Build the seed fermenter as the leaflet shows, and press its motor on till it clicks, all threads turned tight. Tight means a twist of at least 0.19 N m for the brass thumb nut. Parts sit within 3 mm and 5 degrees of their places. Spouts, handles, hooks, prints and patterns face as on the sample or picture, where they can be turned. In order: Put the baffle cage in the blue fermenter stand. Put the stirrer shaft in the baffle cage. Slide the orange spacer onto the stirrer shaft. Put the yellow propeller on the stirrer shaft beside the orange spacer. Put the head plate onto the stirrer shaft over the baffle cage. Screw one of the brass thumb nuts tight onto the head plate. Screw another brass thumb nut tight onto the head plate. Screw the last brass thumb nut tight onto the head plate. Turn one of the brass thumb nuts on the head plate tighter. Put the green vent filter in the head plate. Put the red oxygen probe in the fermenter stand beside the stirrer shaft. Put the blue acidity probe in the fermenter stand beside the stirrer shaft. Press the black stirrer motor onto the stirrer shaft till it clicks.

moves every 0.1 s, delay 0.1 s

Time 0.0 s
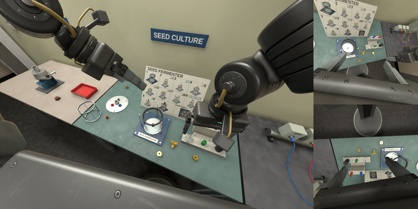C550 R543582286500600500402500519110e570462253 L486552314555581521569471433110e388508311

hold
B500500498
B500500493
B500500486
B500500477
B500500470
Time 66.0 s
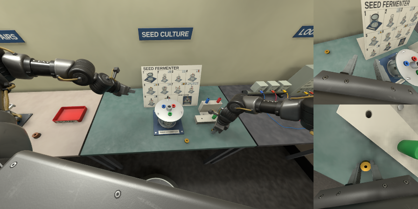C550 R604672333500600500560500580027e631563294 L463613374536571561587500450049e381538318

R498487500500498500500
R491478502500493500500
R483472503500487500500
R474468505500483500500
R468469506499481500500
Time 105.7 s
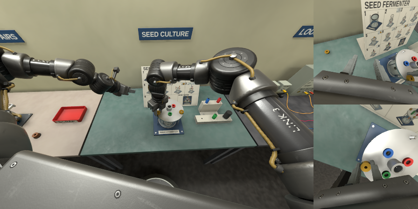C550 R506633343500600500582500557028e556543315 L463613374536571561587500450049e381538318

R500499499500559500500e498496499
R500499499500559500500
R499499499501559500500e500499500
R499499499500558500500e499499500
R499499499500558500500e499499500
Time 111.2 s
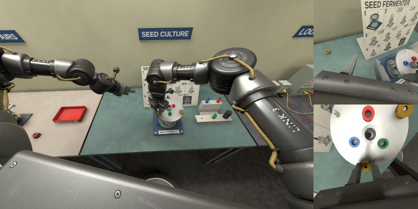C550 R506633343501600500566499425028e556543316 L463613374536571561587500450049e381538318

R498500500501558500500e500500500
R498500500501558500500e500499500
R498500500501558501500e501499500
R498500500501558500500e501499500
R498500500501559500500e500501500
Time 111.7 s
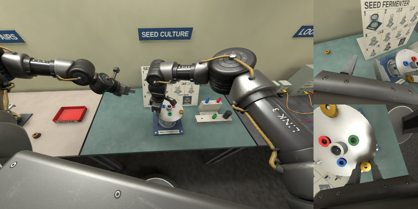C550 R506633343501600500468500405028e556543316 L463613374536571561587500450049e381537318

R498500501501559500500e500500500
R498500501501554500500
R498500501501535500500
hold
hold
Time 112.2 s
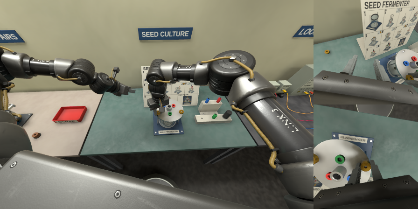C550 R506633343500600499408500460028e556545316 L463613374536571561587500450049e381537318

hold
R499500501501477500510e498492499
R499500501501453500507
R499500501501441500500
R500500500500441500500e494483497
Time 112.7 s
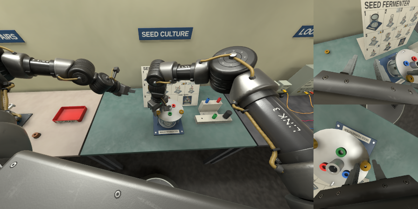C550 R506633343500600500432500427035e556542316 L463613374536571561587500450049e381537318

R501499500500442500500
R501499500500441500500
R500500500500442500500e497492498
R500500500500441500500e498496499
R500500500500442500500e498497499
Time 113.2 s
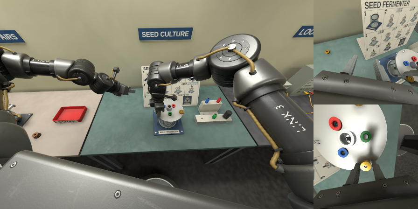C550 R506633343500600500540500408035e553535314 L463613374536571561587500450049e381537318

R500499500500442500500e500500500
R500499500500441500500e502503501
R501500500500442500500e501503501
R500500500500441500500
R500500500500441500500e499497499
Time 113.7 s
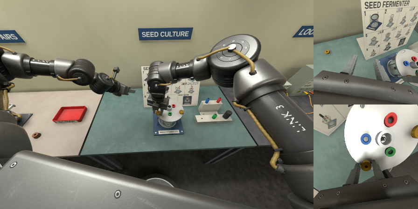C550 R506633343500600500597500477035e553535314 L463613374536571561587500450049e381537318

R500499500500441500500e501500500
R500500499500443500500e502503501
R501500500500442500500e500499500
R500500500500441500500e499500500
R500500500500442500500e499501500
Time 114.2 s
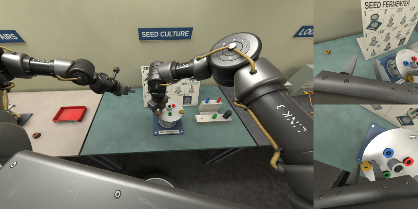C550 R506633343500600500561500579035e553534314 L463613374536571561587500450049e381537318

R500500500500449500489e500500500
R501500500500487500500
R501499500500530500500
R500500500500554500500
R500500500500558500500
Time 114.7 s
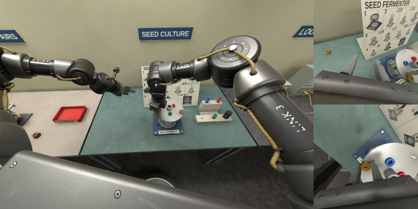C550 R506633343501600500561499579027e554538315 L463613374536571561587500450049e381537318

R500500500500558500500
R500500500500559500496
R499500499501558500500e502506501
R499500499501558500500e500500500
R499500499501558500500e500499500
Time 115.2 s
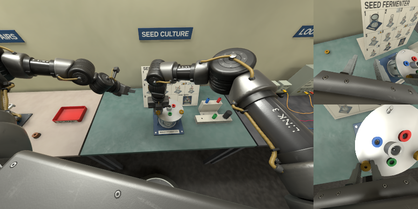C550 R506633343501600500600499498027e556543315 L463613374536571561587500450049e381537318

R499500499500558500500e500500500
R499500499500558500500e500500500
R499500500501558500500e500501500
R499500500501559500500e500500500
R498500500501558500500e500499500
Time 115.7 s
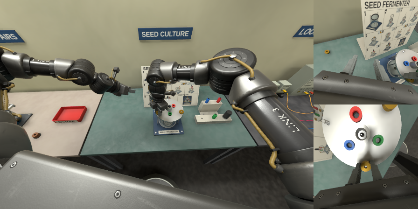C550 R506633343501600500548500412027e556543316 L463613374536571561587500450049e381537318

R498500500501558500500e500500500
R498500500501558500500e501499500
R498500500501558500500e501499500
R498500500501558500500e500500500
R498500501501558500500e500500500
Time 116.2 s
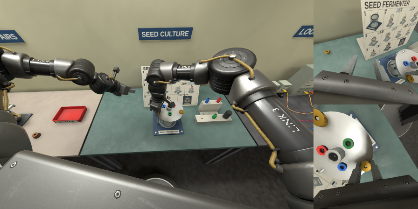C550 R506633343501600499450500414027e556543316 L463613374536571561587500450049e381537318

R498500501501555500500e499501500
R499500501501535500500
R499500501501514500500
hold
hold
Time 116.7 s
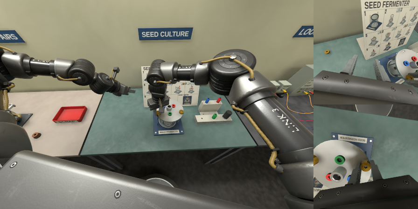C550 R506634343500600499408500461027e557544316 L463613374536571561587500450049e381538318

R499500501501476500510
R499500501501453500508
R499500501501442500500e494482497
R500500500501441500500
R500499500500442500500
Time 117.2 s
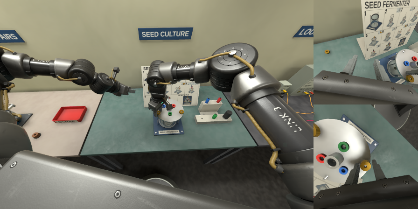C550 R506634343500600500458500409035e555538315 L463613374536571561587500450049e381538318

R500499499500441500500
R501499500500442500500e496492498
R501500500500442500500e500499500
R500500501500442500500e501500500
R500500500500442500500e500500500
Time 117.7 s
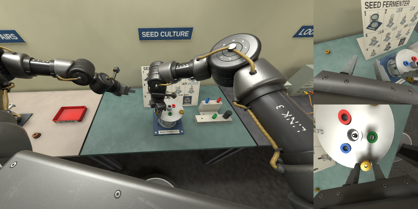C550 R506634343500600500557500418035e553535314 L463613374536571561587500450049e381538318

R500500499500442500500e499500500
R500500500500442500500e501500500
R500500500500441500500e500500500
R500500500500442500500e500500500
R500499500500442500500e500500500
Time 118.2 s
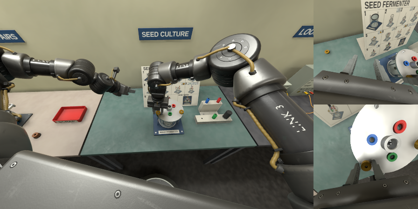C550 R506634343500600500600500498035e553535314 L463613374536571561587500450049e381538318

R501500500500442500500e500500500
R501500500500442500500e500500500
R500500500500442500500e500500500
R500499500500441500500e500500500
R500499500500442500500e500499500
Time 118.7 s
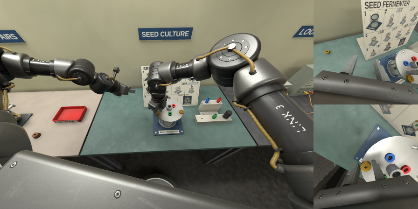C550 R506634343500600500552500585035e553535314 L463613374536571561587500450049e381538318

R500500499500442500500e500500500
R500500500500450500488e502503501
R500500500500488500500
R500500500500530500500
R501501499500554500500
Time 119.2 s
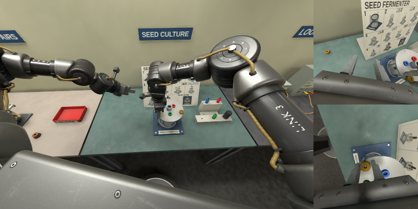C550 R506634343500600500493500600028e554536314 L463613374536571561587500450049e381538318

R500501500500559500500
R500501500500559500500
R500501500501558500500e502508501
R500501500501559500500
R500501499501558500500e500501500
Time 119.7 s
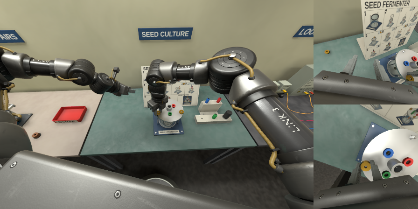C550 R506633343501600500582500557027e556542316 L463613374536571561587500450049e381537318

R500501499501558500500e500499500
R499501499500558500500e499501500
R499501499500558500500e499501500
R499501499500558500500e500500500
R499501499500558500500e500501500
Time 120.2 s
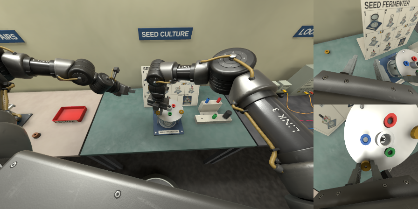C550 R506633343501600500586500449027e556543316 L463613374536571561587500450049e381538318

R499501499500559500500e500500500
R498501499501559500500e499502500
R498501500501558500500e499501500
R498501500500558501500e500500500
R498501500500558501500e500500500
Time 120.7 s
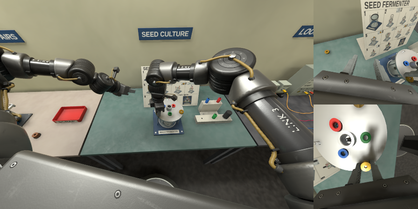C550 R506633343501600500509500400027e556543316 L463613374536571561587500450049e381537318

R498501500501558501500e500500500
R498501500501558501500e500500500
R498501501501559500500
R498501501501555500500e500501500
R498501501501535500500
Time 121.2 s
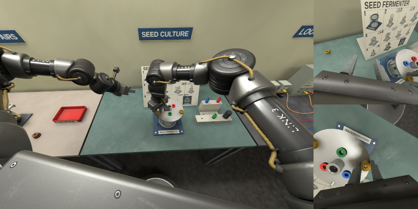C550 R506633343501600499419500442027e556544316 L463613374536571561587500450049e381537318

R499501501501514500500
hold
hold
R499500501501477500510
R499500501501455500508e496487498
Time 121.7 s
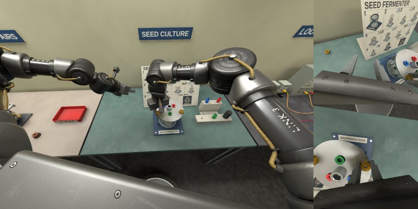C550 R506633343501600499409500459027e556543316 L463612374536571561587500450049e381537318

R498500501501444500500
R499500501500442500500
R500500500500442500500e494485497
R501500500500443500500e498490498
R501499500500445500500
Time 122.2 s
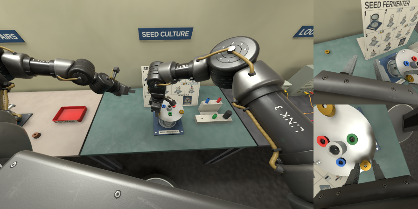C550 R506634343501600500485500401035e554537314 L463613374536571561587500450049e381538318

R501500499499444500500e498497499
R500499500500443500500e501500500
R500500500500444500500e502503501
R500500500500443500500e500500500
R500500500500443500500e500500500
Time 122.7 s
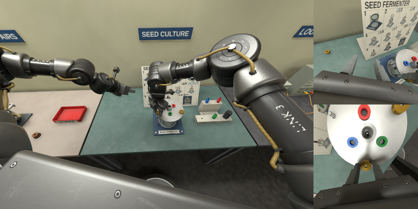C550 R506634343500600500582500442035e553535314 L463613374536571561587500450049e381538318

R500500500500443500500e500501500
R500500500500444500500e500500500
R500500500500444500500e500499500
R500500500500443500500e500499500
R501500500500444500500e500499500
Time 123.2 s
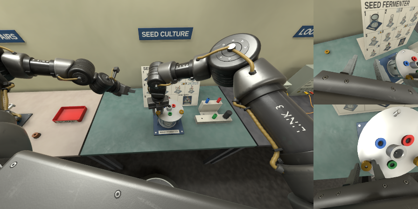C550 R506634343500600500596500529035e553535314 L463613374536571561587500450049e381538318

R501500500500444500500e500500500
R501499500500444500500e500500500
R500499500500444500500e502503501
R500500500500444500500
R500500499500443500500e499500500
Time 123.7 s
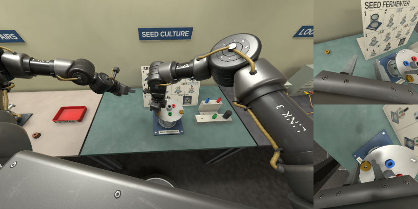C550 R506634343500600501527499596035e553535314 L463613374536571561587500450049e381538318

R500500499500444499500e500502500
R500500500499451500488
R500500500499488500500
R500499500500529500500
R500500501501551500500
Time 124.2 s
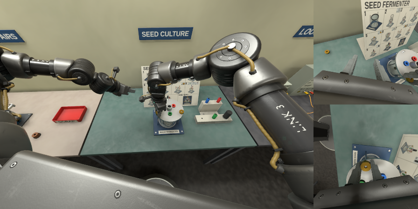C550 R506633343501600500476500597027e553536314 L463612374536571561587500450049e381537318

R500500500501557500500
R500500500501558500500
R500500500501557500500
R500500500501556500500e504511502
R500500500501556500500e503505501
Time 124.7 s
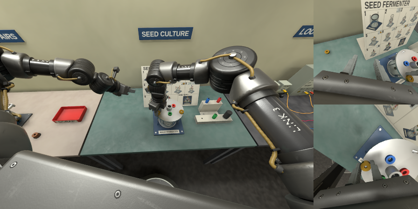C550 R506633343500600500562500579027e556542315 L463613374536571561587500450049e381537318

R500500500501557500500e500501500
R500500500501555500500e500498500
R499500499501555500500e500500500
R499500499501556500500e500499500
R499500499500557500500e497498499
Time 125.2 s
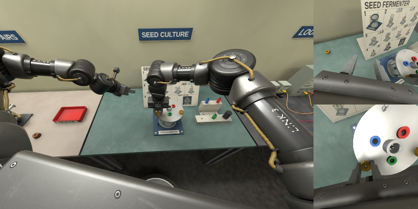C550 R506634343500600500600500490027e556544316 L462613374536571561587500450049e381537318

R499500499500556500500
R499500499500557500500e499501500
R499500500500557500500e499500500
R499500500500557500500e499500500
R499500500500559500500e499502500
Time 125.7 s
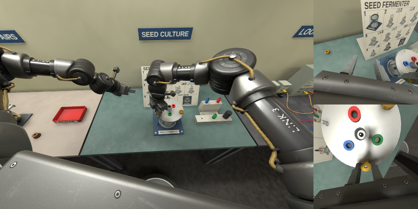C550 R506634343500600500547500412029e556543316 L463613374536571561587500450049e381537318

R499500500500558500500e499501500
R500500500500554500494e501498500
R500500500501535500500
R501500500500515500500
hold
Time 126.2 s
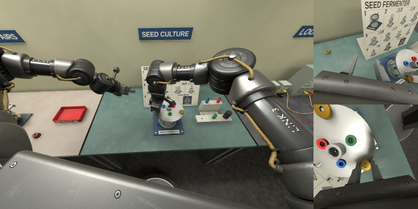C550 R506634343501600500469501405027e556543316 L463613374536571561587500450049e381538318

hold
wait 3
R500500500500502500515
hold
hold
hold
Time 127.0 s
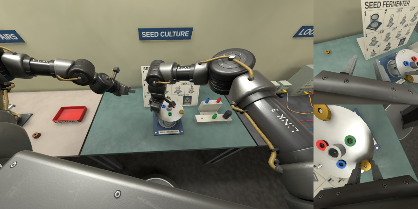C550 R506634343501600500467500406036e556544316 L463613374536571561587500450049e381538318

hold
hold
R500500499500496500500 L499500500500500500508
R501500499500477500500 L496504503500498500500
R500499500500456500500e498486498 L491509508500496500500
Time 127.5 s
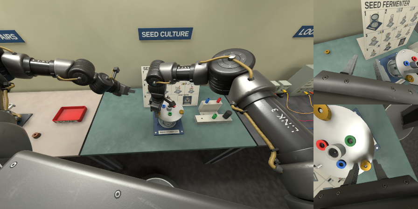C550 R506634343501600500471500404042e556544316 L462613374536571561587500450053e381538318

R500499500500444500500 L483516515500493500500
R500499500500442500500 L474523522501490500500
R500500500500441500500e493482496 L467530527501487500500
R500500500500441500500e494489497 L464534530501485500500e497525501
R500500500500442500500e498497499 L464534531500484500500e500526502
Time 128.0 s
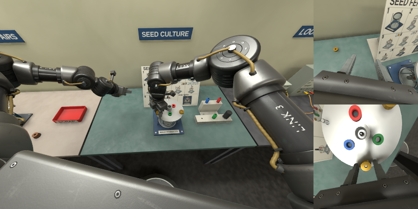C550 R506634343500600501565500424042e554536314 L450624384525570567594500465057e380544318

R501499500500446500500e500499500 L463535530500484500500e504523504
R501494500500465500500 L464534531501484501500
R501489500500486500500 L464535531501484501500
R502484500501497500500 L465535531501484500500
R506482500502499500500 L466535530501485500500
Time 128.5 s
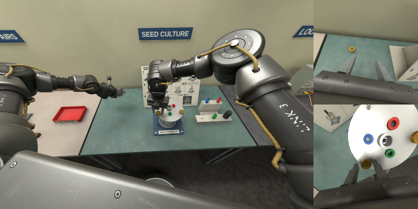C550 R506631343500600501597500476042e553533314 L431642400504570571600501493057e383556321

R517483502506497500500 L470533528501486500500
R529486503509495500500 L476530525501487500500
R541487503512494500500 L486523518500491500500
R548489503513493500500 L495515511
R551490503514492500500 L500506505
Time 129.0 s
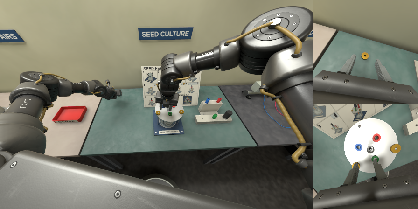C550 R520623344500599516599503484042e566524312 L418658413490570571599500514057e392567325

R552491503514492499500 L500502501
R551491503514492499500e550487487 L500500500501499500500
R551492504514492500500e551490484
R552492504514492500500
R553493503513492500500
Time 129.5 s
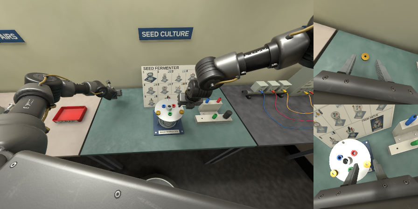C550 R546618347496592540600505500042e593517307 L418659414489569571599500515057e394569326

R552493503513493500500e567515475
R551493503513493500500e569522469
R551493503513493499500e569524461
R550493503513493499500e568532454
R544494503512493500500
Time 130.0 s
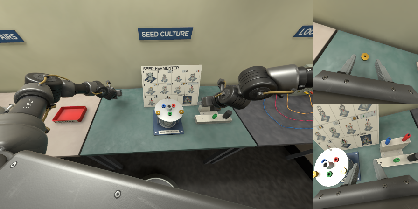C550 R575614349489579561599502515042e634527288 L418659414489569571599500515057e393569326

R538496502510494500500
R527496501508496500500
R518497501505498500500 L499500500
R508498501503499500500
hold
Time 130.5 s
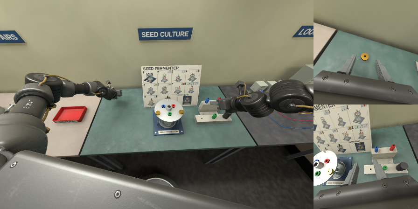C550 R588613350485571569598500522042e648536273 L418659414489569571599500515057e393569327

hold
hold
L500504503500500500486
L499509506
L499514510500501500500
L499516512
